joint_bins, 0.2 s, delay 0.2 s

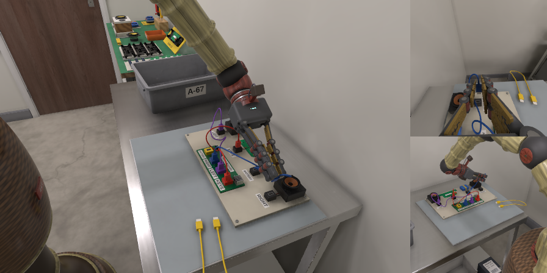R joints -1 55 21 65 -70 69 -42, 734 -226 118, -1 -88 -48, -100 1 1, 14. Torso joints 243. Camera 442 -543 507, 29 75 -59, 93 -36 0

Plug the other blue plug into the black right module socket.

128 129 128 127 128 128 128 0 128
